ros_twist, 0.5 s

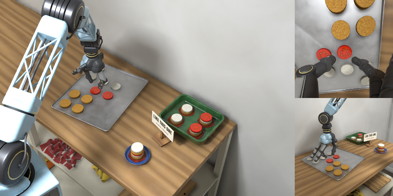R 667 440 927, 0 1 -100, -17 99 1, 43, tips 0 -35 176, 30 125 157, 0 32 178, -30 125 157. Base. Camera -40 -786 2195, 46 54 -70, 76 -64 1

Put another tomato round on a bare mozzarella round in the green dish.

twist: {linear: {x: -0.003, y: 0.005, z: -0.005}, angular: {x: 0.00, y: 0.00, z: 0.00}}
gripper: {position: 0.044}
thumb: {thumb_x: 0.000, thumb_y: 0.000, thumb_z: 0.000}
index: {index_x: 0.000, index_y: 0.000, index_z: 0.000}
middle: {middle_x: 0.000, middle_y: 0.000, middle_z: 0.000}
ring: {ring_x: 0.000, ring_y: 0.000, ring_z: 0.000}
cmd_vel: {linear: {x: 0.000, y: 0.000}, angular: {z: 0.000}}
